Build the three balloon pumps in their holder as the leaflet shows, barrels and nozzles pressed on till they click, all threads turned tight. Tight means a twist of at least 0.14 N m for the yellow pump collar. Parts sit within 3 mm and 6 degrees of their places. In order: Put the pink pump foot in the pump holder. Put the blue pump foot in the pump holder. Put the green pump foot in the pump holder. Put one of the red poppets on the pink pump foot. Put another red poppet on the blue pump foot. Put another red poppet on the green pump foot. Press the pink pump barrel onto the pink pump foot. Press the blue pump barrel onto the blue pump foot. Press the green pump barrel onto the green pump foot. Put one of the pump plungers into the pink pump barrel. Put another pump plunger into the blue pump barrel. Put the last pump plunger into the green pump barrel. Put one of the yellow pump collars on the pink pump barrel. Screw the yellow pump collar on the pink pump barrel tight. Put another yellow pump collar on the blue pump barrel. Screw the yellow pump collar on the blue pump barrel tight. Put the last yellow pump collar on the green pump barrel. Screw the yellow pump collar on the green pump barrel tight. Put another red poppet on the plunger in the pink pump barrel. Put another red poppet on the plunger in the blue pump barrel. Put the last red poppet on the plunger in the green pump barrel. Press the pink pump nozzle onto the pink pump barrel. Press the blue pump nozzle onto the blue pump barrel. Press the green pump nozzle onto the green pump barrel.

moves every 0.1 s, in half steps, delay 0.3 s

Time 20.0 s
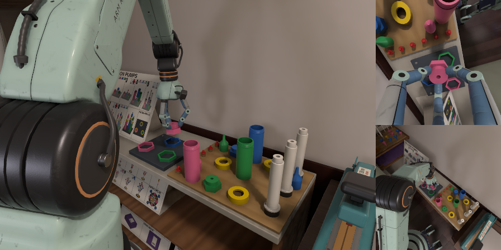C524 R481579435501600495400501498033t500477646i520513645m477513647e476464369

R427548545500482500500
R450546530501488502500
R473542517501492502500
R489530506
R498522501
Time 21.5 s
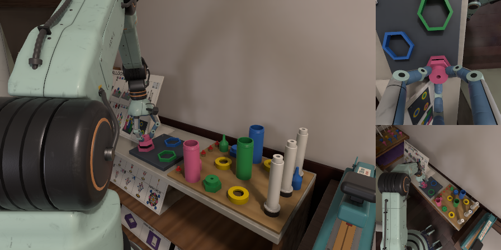C524 R454597451502600495403501474033t500477646i521513645m477513647e462482386

R502500499507504505500
Rt499519491i478486488
hold
hold
hold
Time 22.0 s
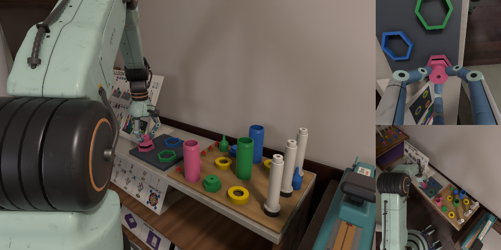C524 R454597451498600501403498477033t500477646i521513645m477513647e464479384

hold
R497508499
R497514499501498502500
R499512498
R500508500
R500510500
R500510500
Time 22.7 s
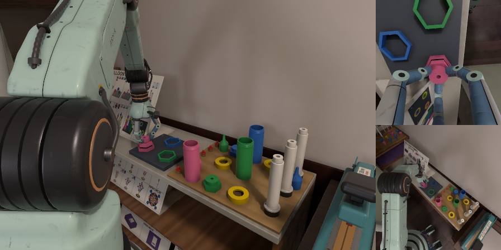C524 R454599451497600501403498476033t500477646i521513645m477513647e464480385

R500510500
R500508500
R500506500
R500504500
Rt499519492i478487489m529483480
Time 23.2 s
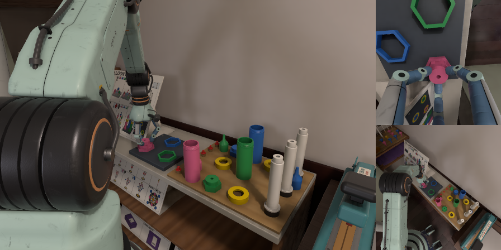C524 R454601451497600501403497476033t500477646i521513645m477513647e464481385

hold
hold
Rt499510496i489493495m516491492
R500500500t500500499i499500500m500500501
Rt500498500i502501500m498501500
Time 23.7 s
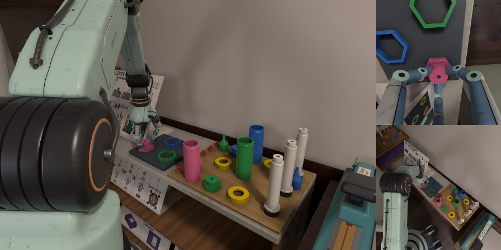C524 R454602451497600501403497476033t500477646i521513646m477513647e464482386

R500500500t500496500i503502500m496502500
Rt500496500i503502500m496502499
Rm497502500
R500496500t500497500i502501500
R504476498i502500500
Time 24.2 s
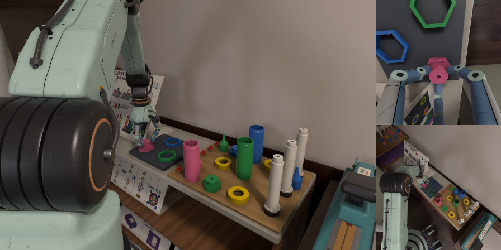C524 R454602451497600501403497476040t500473646i523515646m475515647e464482386

R510454497500502500500t500498501
R535440493499506498500i502500501
R562438488499508498500
R580448485499510498500
R590460482499512498500
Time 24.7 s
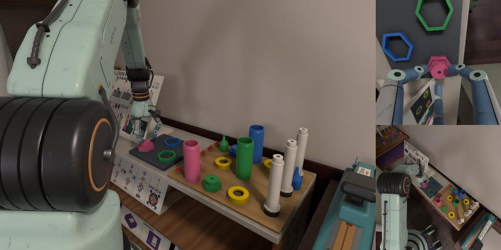C524 R456595450497600501403498477046t500469646i526515646m473516647e464478384

R595472479496514497500
R597478479496514497500
R598484480498512496500
R598486480498512496500
R600488479498514496500
